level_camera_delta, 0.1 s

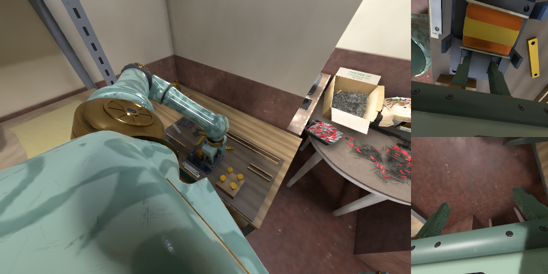R 375 461 -76, 0 100 0, -51 1 86, 110. L 38 552 367, 0 100 0, 63 0 77, 31. Base. Head 60 48. Camera 1437, 0 74 67, 100 0 0

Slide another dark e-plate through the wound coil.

R500500500 L496499503500500500469 B500500500 E499500
